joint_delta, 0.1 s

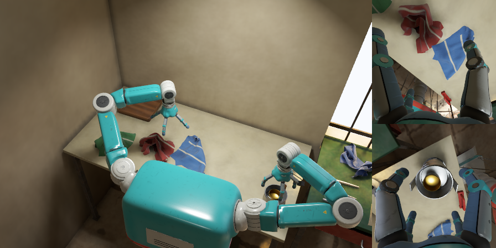R joints 78 103 -49 139 -62 93 132, 285 -342 215, 0 -1 -100, -27 96 -1, 116, tips 0 -65 123, 65 0 123, 0 65 123, -65 0 123. L joints 106 67 -78 104 -68 93 59, 449 229 238, 0 0 -100, 100 -2 0, 126, tips 0 73 123, 96 0 109, 0 -73 123, -96 0 109. Torso joints 333. Base. Camera -667 -269 1460, 66 24 -71, 35 -94 0

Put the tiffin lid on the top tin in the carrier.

R498495498492495502498498t500503500i498500500m500498500r502500500 Lt500500500i500500500m500501500r500500500 B500500500
